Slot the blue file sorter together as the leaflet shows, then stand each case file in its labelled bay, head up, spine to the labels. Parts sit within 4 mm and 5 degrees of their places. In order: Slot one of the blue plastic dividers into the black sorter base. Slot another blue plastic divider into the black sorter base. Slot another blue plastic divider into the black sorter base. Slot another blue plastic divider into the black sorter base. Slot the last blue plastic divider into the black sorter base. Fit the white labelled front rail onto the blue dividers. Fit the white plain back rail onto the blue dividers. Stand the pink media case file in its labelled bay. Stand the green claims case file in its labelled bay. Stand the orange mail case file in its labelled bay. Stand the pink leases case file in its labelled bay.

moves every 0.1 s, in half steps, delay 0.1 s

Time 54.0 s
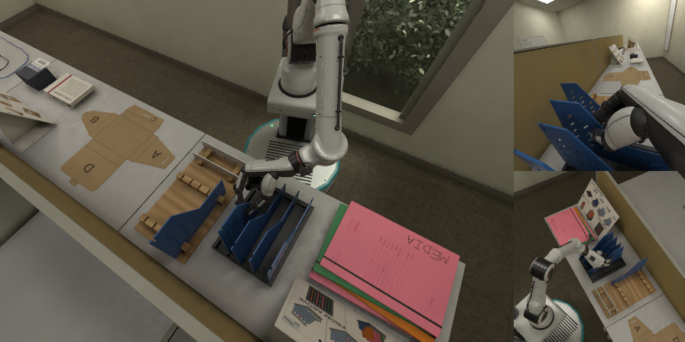C559 R485676321461570440414495550000t523555677i534576678m509574677r485561580l469559572e537567423

R490528490509500494500
R490526490508500496500
R493520493
hold
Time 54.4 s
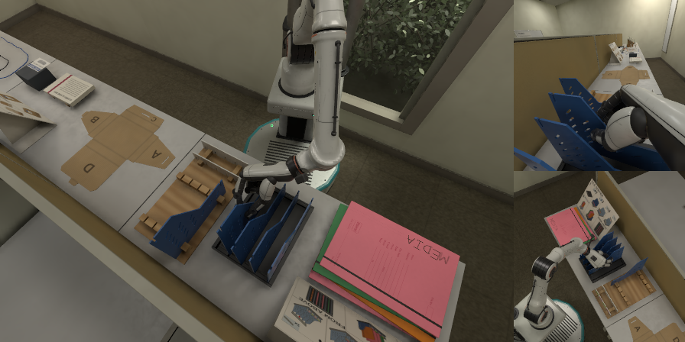C559 R484679320462573443414495550000t521555676i534576678m509574677r485561580l469559572e536569420

R498510499501500498500
R500498500
hold
hold
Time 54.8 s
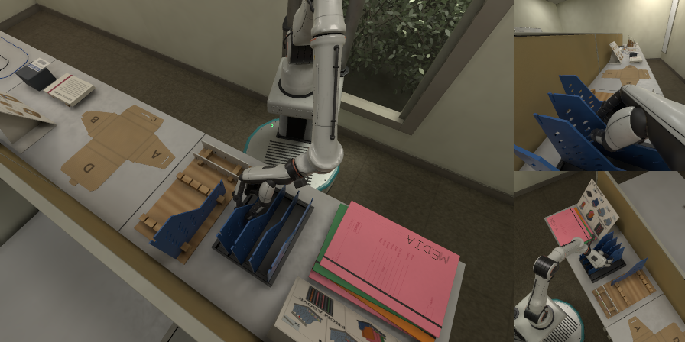C559 R483681319463574444414495550000t521555677i534577678m509574677r485561580l469559572e536569419

R500492503499500502500
R499486504495500504500
R502478504494498505500
R504478505494498505500
R504486505495500507500
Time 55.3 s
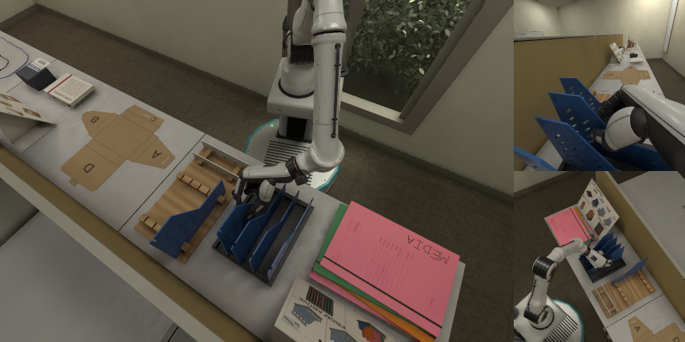C559 R484679319462572442414494550000t521555677i534577678m509575677r485561580l469559572e536569420

R500500503497500505500
R499514504
R501520506497500500500
R503518510
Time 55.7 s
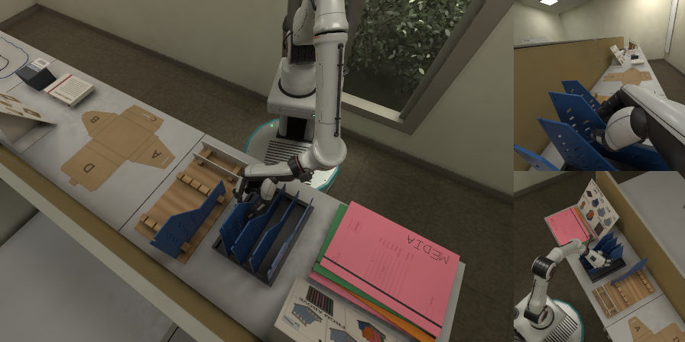C559 R484679320460570440413493550000t521555677i534577678m509575678r485561580l469559572e537569419

R503516510501500498500
R499514502504500498500
R495514494508500496500
R493516493508500496500
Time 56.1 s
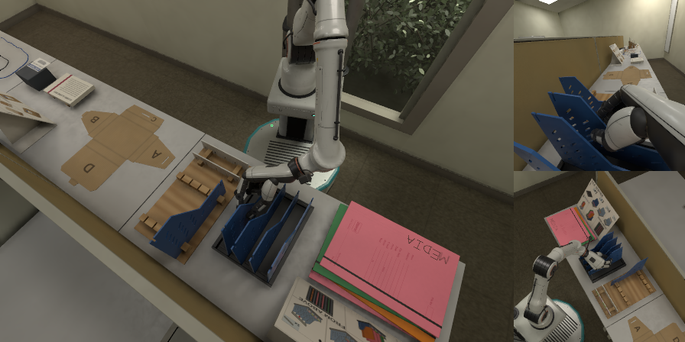C559 R484683321460570441413493550000t521555677i534576678m509575678r485561580l469559572e537570417

R493514493505500496500
R497508498502500497500
hold
hold
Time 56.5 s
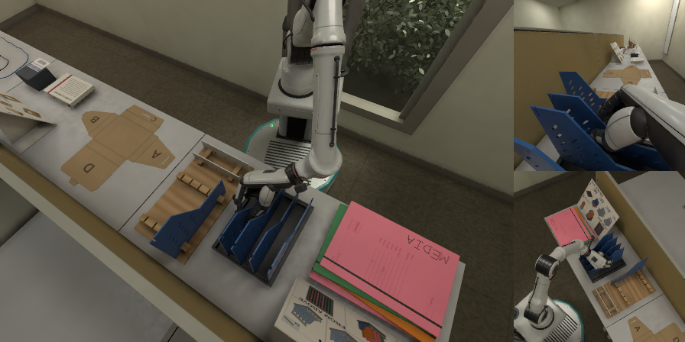C559 R483686319462574444413493550000t521555677i534577678m509575678r485561580l469559572e536572415

Rt499509497i499496499m499494497
Rt500503499i500499499m500498499
Rt500499500i500501500m500501500
Rt500499500i500502500
Rt500499500i500502500m500502500
Rt500498500i500503500m500502500
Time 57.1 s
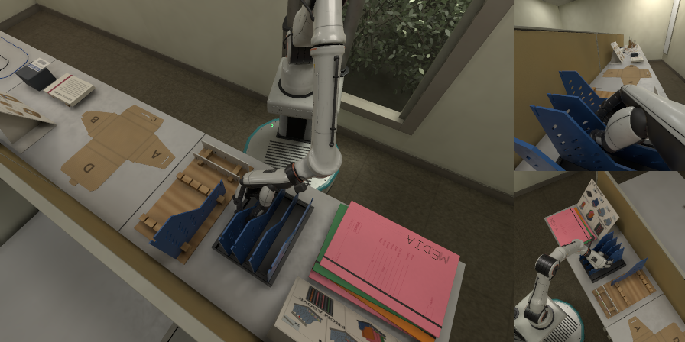C559 R483687319462574444413493549002t521553677i534578678m509576678r485561580l469559572e536572415

Rt500495500i500506500m500507500r500499502l500499502
Rt500493500i500507500m500509500r500500505
Rt500495500m500508500r500499506l501497507
Rr501495507l501499504
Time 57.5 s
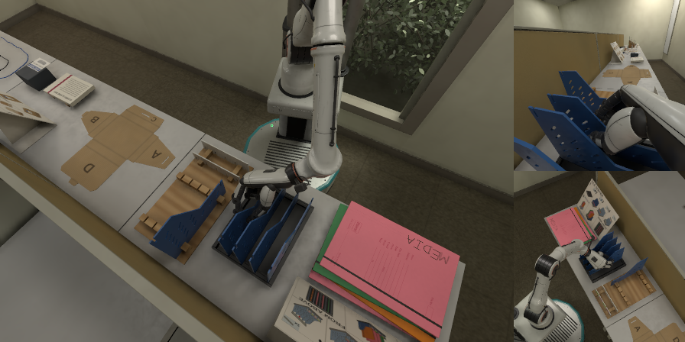C559 R483686319462574444413493549013t521549677i534583678m509582678r485560582l468559574e536572415

Rr500496506l501498507
Rr500498506l501499506
Rr500501505
Rr500500503
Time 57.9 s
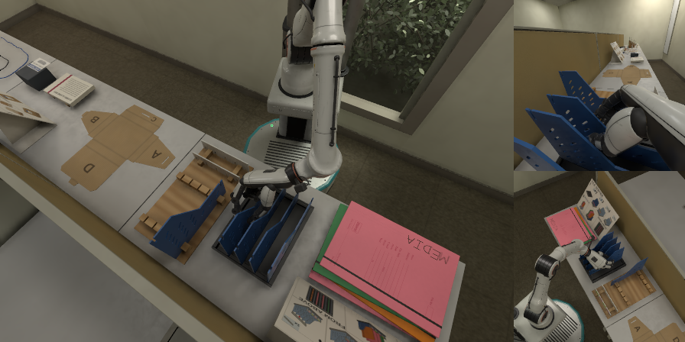C559 R483686319462574444413493549018t521546677i534586678m509587678r486556590l469556581e536572415

Rr500500502l500500501
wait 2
R503492507l501500501
R507482515
R516468526
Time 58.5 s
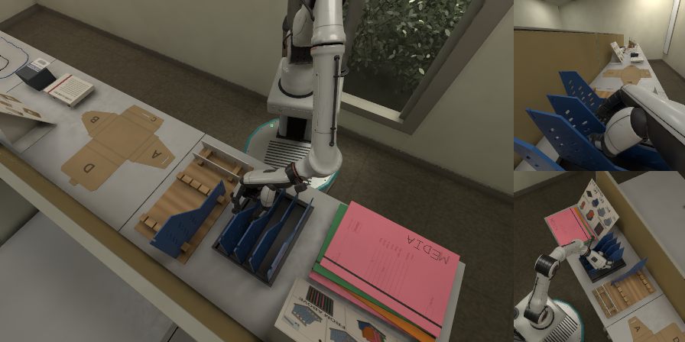C559 R483686319462574444413493549019t521546677i534586678m509587678r486557594l469556584e536571415

R517454534
R495442538
R463438535
R432448523500502497500
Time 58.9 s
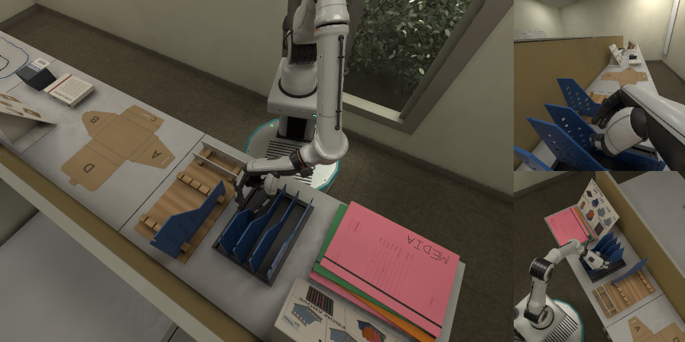C559 R486677326462573444413493549019t521546677i534586678m509587678r486557594l470556585e537566425

R411462511
R400474503
R399478497498502499500
R401482494498504499500
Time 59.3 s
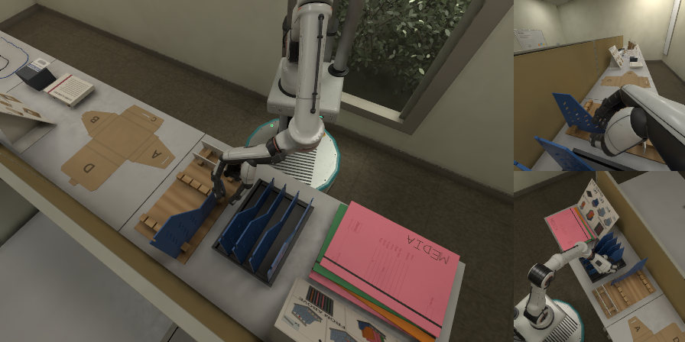C559 R465668328463574444413495550019t521546677i534586678m509587678r486557594l470556585e529562432

R404490491498504499500
R418502484498504499500
R437510482498502499500
R462514485498502499500
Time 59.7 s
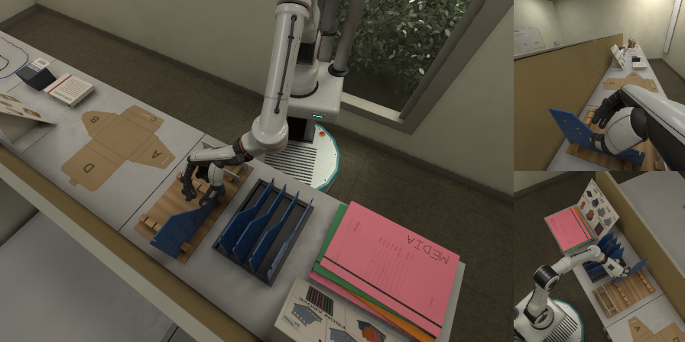C559 R448667325464575444414497551019t521546677i534586678m509587678r486557594l470556585e524564429

R481514489
R493508495
hold
hold
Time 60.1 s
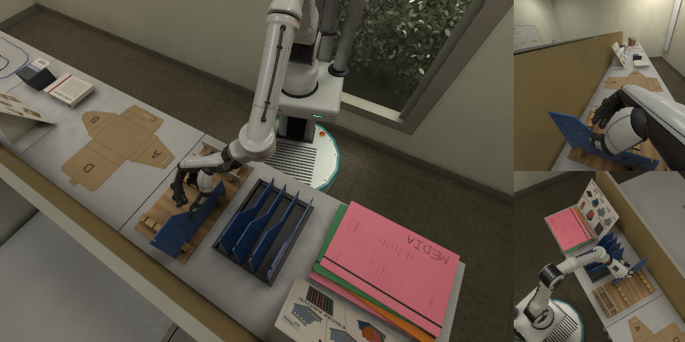C559 R442670323464575444415498552019t521546677i534586678m509587678r486557594l470556585e521566425

hold
hold
hold
R502498501
R503498500
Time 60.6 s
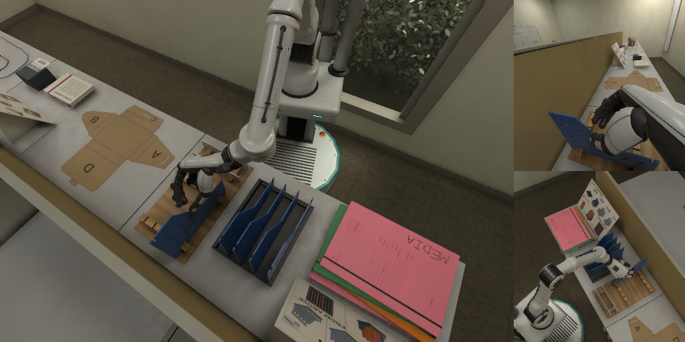C559 R442670322464575444415498552019t521546677i534586678m509587678r486557594l470556585e522566425

hold
hold
hold
R497506498
R493514493
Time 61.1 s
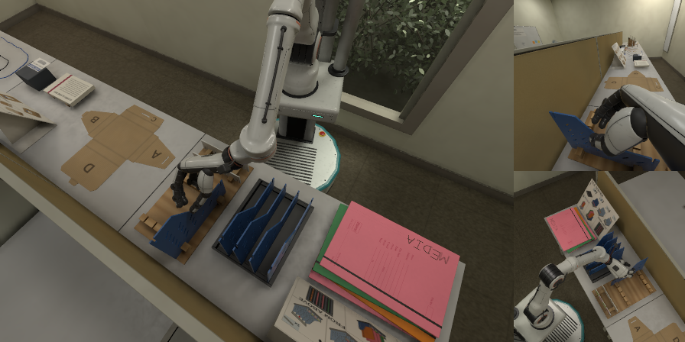C559 R443670322464574444415498552019t521546677i534586678m509587678r486557594l470556585e522567425

R487524484
R485528480t500504500i500498500m500497500
R488526482t500506500i500496500m500495500
R491518489500500500500
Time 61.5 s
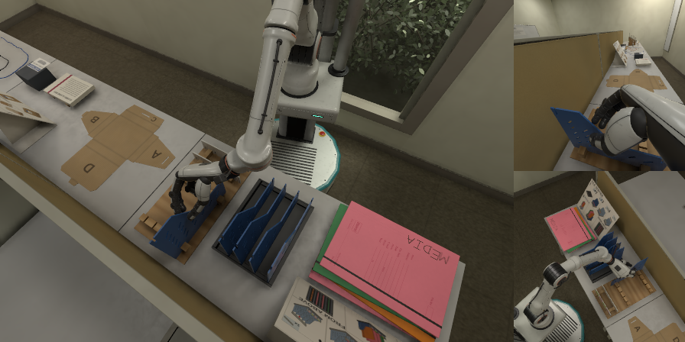C559 R440675318464575444415498552016t521548677i534585678m509585678r486557594l470556585e520570420

R496506495t500505500i500496500m500495500
Rt500505500i500496500m500495500
Rt500505500i500496500m500495500
Rt500505500i500496500m500495500
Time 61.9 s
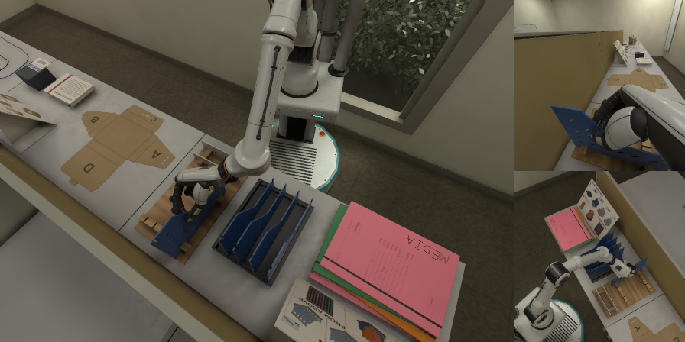C559 R439677317464575444415498552003t521554677i534580678m509579678r486557594l470556585e519572418

Rt500500499i500496500m500499499
Rt500500499i500495500m499500499
R499498502t500506498i499499499m499497498r500500499l500500499
R499488502t501512497i499498498m499494498r500501496l500500497
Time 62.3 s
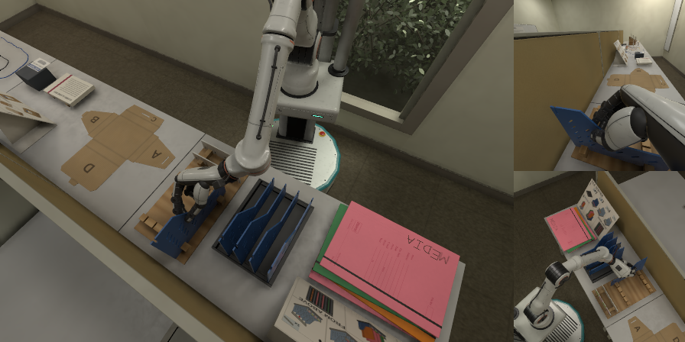C559 R439677317464575444415498552002t521554677i534576679m509578678r486557594l470556585e519572418

R500474503t502517495i498496497m500492497r500500496l501500496
R500448503i499494498r500500496l501501496
R505430503r500500496l501501496
R525424510r500500496
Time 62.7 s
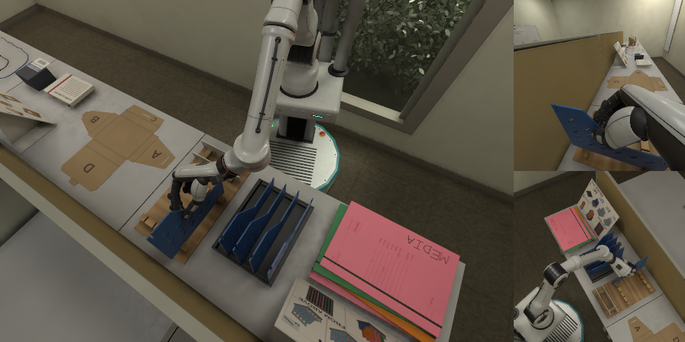C559 R439670317464575444415498552000t521557677i534578678m509577678r486557589l470556580e519570420

R549434517499502502500r500501496l500501497
R569466520498502503500m499492497r500501496l500501497
R581496523498502503500
R583512525498500503500r500501496l500501497
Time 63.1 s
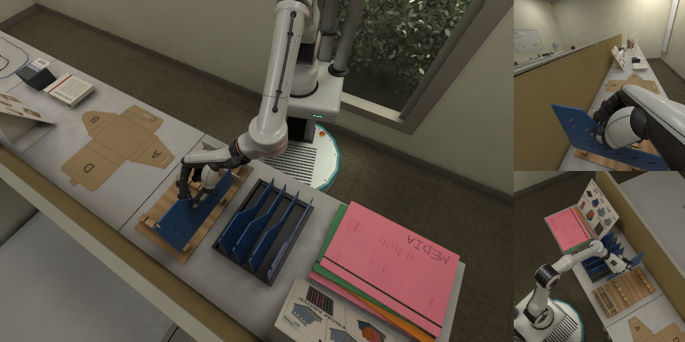C559 R451659320462574444415497553000t521557677i534577678m509577678r486558584l470558576e525564428

R583512525498500503500
R580514525498502503500r499501497l500501497
R571510521
R552510517499500502500m499492496r499502498
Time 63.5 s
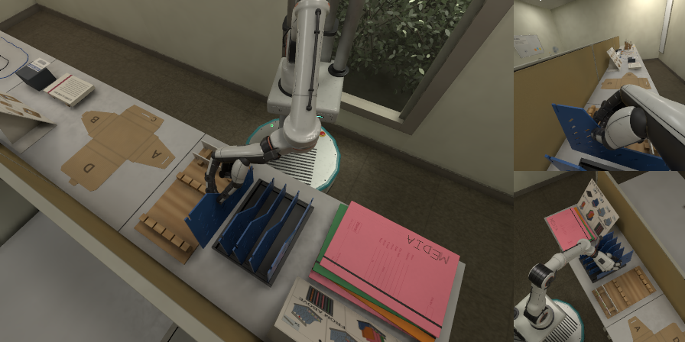C559 R468662325460571443416496554000t521557677i534577678m509577678r486559581l469559573e531562432

R531506512
R514502505
hold
hold
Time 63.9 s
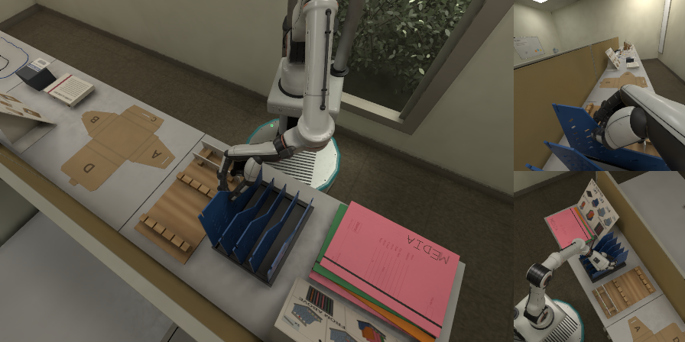C559 R474663327459571442416495554000t521557677i534578678m509576678r485560580l469559572e533562433

hold
R500498503
hold
R500500503
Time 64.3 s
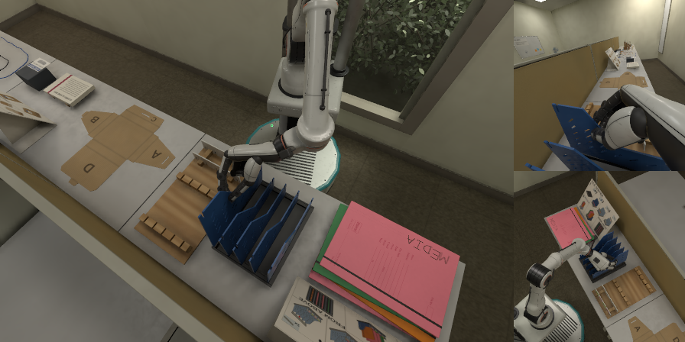C559 R474663327459571442416495554000t521557677i534578678m509576678r485560580l469559572e533562433

R500506503
R500516503503500500500
R500522503504500501500
R499526504
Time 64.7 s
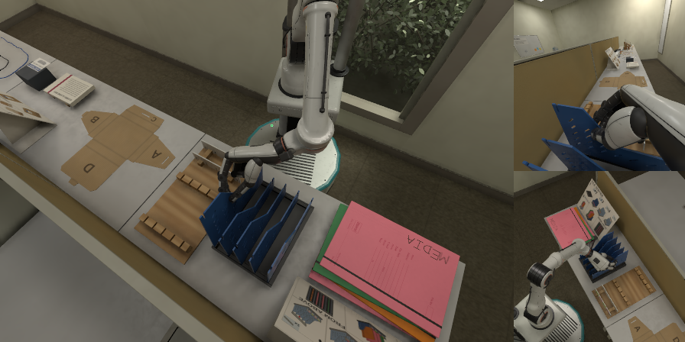C559 R474666327459572443416495554000t521557677i534578678m509576678r485560580l469559572e533562432

R499528504502498501500
R500528503
R504524508
R505516511
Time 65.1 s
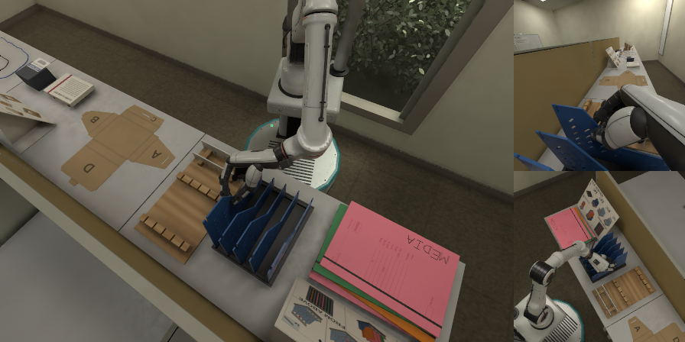C559 R474672327459572444415493553000t521557677i534578678m509576678r485560580l469559572e533564428

R500514503502500497500
R494516491506500495500
R491518489508500496500
R491516491508500496500
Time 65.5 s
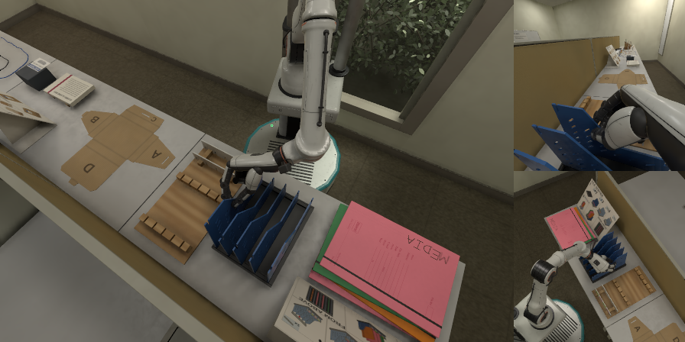C559 R474676327461574446415494553000t521557677i534577678m509577678r485560580l469559572e533565425

R495508497t501514496m499491496r500501499
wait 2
R500500503t500507498i499497499m500496498
Rt500500499i500499500m501500500r500499500
Rt500499500i500501500m500501500
